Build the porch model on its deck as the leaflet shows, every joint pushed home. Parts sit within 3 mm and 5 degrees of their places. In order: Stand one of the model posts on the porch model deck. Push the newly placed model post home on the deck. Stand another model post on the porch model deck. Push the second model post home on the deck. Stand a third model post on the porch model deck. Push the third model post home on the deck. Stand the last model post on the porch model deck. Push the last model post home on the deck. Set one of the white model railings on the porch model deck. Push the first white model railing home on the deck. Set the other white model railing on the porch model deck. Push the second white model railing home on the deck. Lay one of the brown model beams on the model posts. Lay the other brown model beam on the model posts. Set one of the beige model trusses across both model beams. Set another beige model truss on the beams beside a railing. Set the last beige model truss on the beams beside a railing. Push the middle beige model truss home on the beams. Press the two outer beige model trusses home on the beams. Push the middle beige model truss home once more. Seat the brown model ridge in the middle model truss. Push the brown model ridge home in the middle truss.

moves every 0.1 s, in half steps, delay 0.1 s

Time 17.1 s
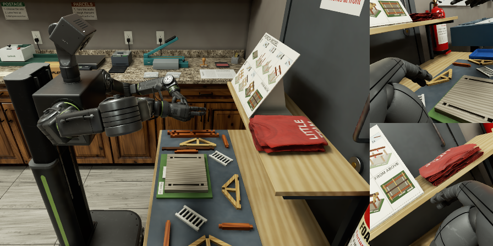C529 R510611480560528575578500438081t513489603i520589604m505590605r492534556l482532550e460575393 L491649546486576436423532555080t513511603i520411604m505411605r492466556l482467550e410644598

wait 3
L496498498
L494498496
hold
hold
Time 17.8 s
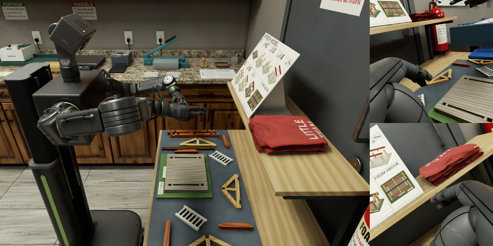C529 R510611480560528575578500438081t513489603i520589604m505590605r492534556l482532550e460575393 L490649546486576436423532555080t513511603i520411604m505411605r492466556l482467550e409644599

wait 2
R498502498500500502500
R496508500502500506500
R496516502504500514500
R492528504506498522500
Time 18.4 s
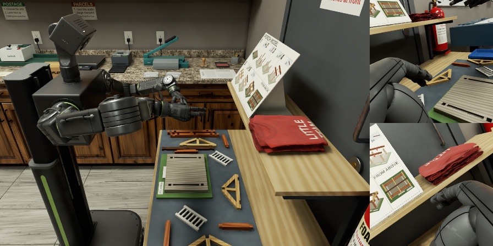C529 R510612480559529575578501438081t513489603i520589604m505590605r492534556l482532550e460575393 L490649546486576436423532555080t513511603i520411604m505411605r492466556l482467550e409644599

R488540506508498532500e506524492
R482550510512496542500e506532490
R476558516516496550500e508538486
R468562522522494558500e508544488
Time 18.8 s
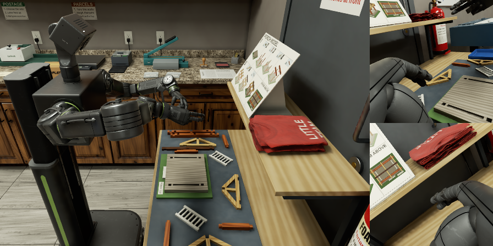C529 R508620482552536578577520439081t513489603i520589604m505590605r492534556l482532550e461580392 L490649546486576436423532555080t513511603i520411604m505411605r492466556l482467550e409644599

R456562528528492566500e506546486
R446556534534492574500e506552484
R434546540542490580500e504560484
R428530546550490586500e500562478
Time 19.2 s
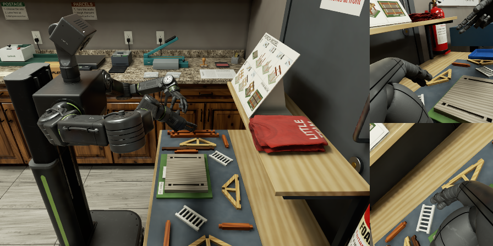C529 R500630488533539586563558449081t513489603i520589604m505590605r492534556l482532550e462588390 L490649546486576436423532555080t513511603i520411604m505411605r492466556l482467550e409644599

R424510550560490590500e496566476
R426482550568494594500e492568474
R434452548578498596500e490574476
R454424538586504596500
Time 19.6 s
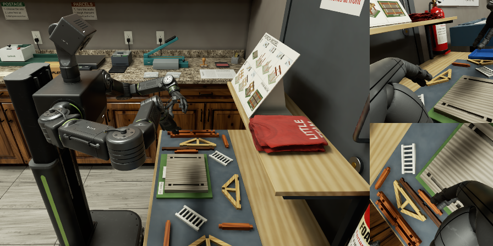C529 R488632496514523596529592474081t513489603i520589604m505590605r492534556l482532550e462597387 L490649546486576436423532555080t513511603i520411604m505411605r492466556l482467550e409644599

R480398524594512596500
R512380502600520598500e472582470
R548372474602530600500e468578472
R584378442604540600500e460578468
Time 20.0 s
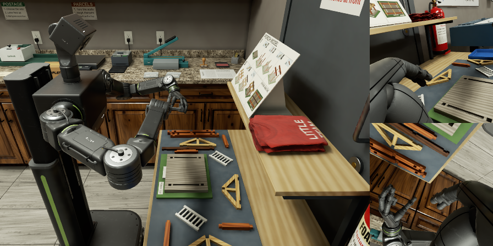C529 R484612501523474594466588532081t513489603i520589604m505590605r492534556l482532550e458612382 L490649546486576436423532555080t513511603i520411604m505411605r492466556l482467550e409644599

R616396409602550602500e456580472
R643426375598558604500e450578472
R657464345592562606500e446574472
R657508323583566608500
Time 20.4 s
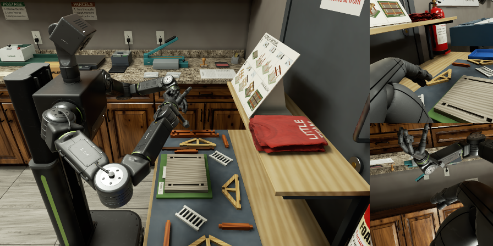C529 R506595484569457558447524581081t513489603i520589604m505590605r492534556l482532550e450624376 L490649546486576436423532555080t513511603i520411604m505411605r492466556l482467550e409644599

R645554309575566612500
R621594305567562616500e436556476
R591626310563558616500e436548476 L498498500
R555648324555550616500e434544478
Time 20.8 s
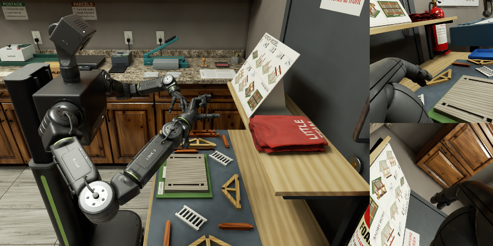C529 R531605451599500514487461591081t513489603i520589604m505590605r492534556l482532550e439632371 L490649546486576436423532555080t513511603i520411604m505411605r492466556l482467550e409644599

R519658344551542614500e436536478
R485656366549532610500e438528480
R457646390548522606500e440520480
R434628414546512600500e442514480
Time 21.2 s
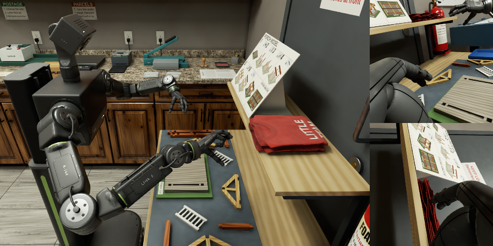C529 R534634424579561502541444572081t513489603i520589604m505590605r492534556l482532550e428637367 L491649546486576436423532555080t513511603i520411604m505411605r492466556l482467550e409644599

R416604436546504592500e446508482
R408580454546498582500e450502482
R404554468544492574500e454500484
R406532476544488564500e458498486
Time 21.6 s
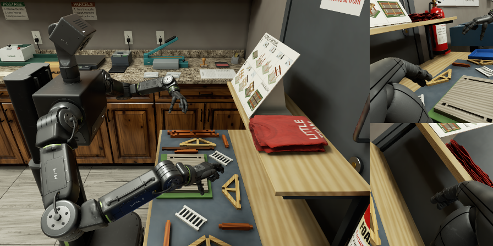C529 R519653414538590522569456557081t513489603i520589604m505590605r492534556l482532550e419638364 L490649546486576436423532555080t513511603i520411604m505411605r492466556l482467550e409644599

R410512484542486556500e464496488
R416498488540484546500
R426488492538484538500
R434480494534484530500
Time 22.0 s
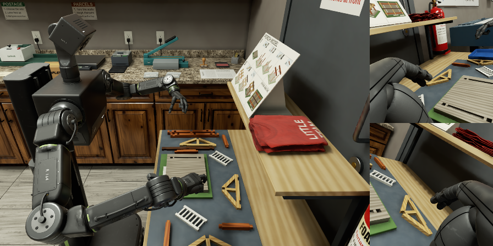C529 R505655412510590543577466554081t513489603i520589604m505590605r492534556l482532550e413638362 L490649546486576436423532555080t513511603i520411604m505411605r492466556l482467550e409644599

R444476494530486524500
R454476494524488520500e486492494
R464480496520490514500e490492494
R474484496514492510500
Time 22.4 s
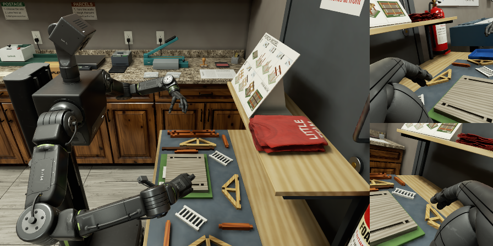C529 R494651411490579560578468554081t513489603i520589604m505590605r492534556l482532550e409636361 L490649546486576436423532555080t513511603i520411604m505411605r492466556l482467550e409644599

R484488498508494506500
hold
hold
hold
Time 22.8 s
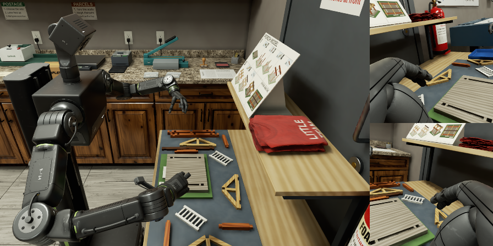C529 R491649411486576564577468555081t513489603i520589604m505590605r492534556l482532550e408636360 L490649546486576436423532555080t513511603i520411604m505411605r492466556l482467550e409644599

hold
hold
R496498500
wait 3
L500500498506494500500t500497501i500506501m500503500
L504502498514490500500t500491501i500512501m500509500
